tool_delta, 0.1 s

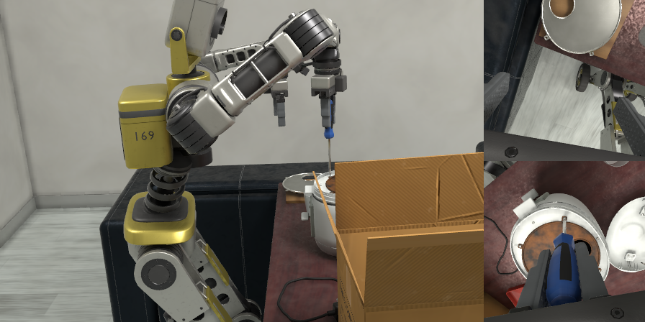R 183 497 1675, 0 100 -3, 43 3 90, 24. L 74 577 2020, 0 100 0, 6 0 -100, 110. Base. Camera 817, -2 33 94, 100 7 0

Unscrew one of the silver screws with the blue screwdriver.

R500500501500500500476 L500500500
